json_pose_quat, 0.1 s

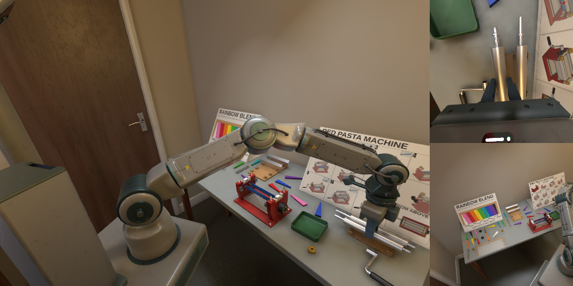R 342 -616 825, 0 1 -100, 86 -51 0, 24. Base. Camera -248 -415 1371, 82 42 -38, 40 -91 -13
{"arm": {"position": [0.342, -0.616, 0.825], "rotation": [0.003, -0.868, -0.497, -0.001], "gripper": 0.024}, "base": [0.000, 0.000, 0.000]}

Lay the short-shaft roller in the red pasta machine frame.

{"arm": {"position": [0.346, -0.592, 0.858], "rotation": [0.003, -0.868, -0.497, 0.000], "gripper": 0.000}}
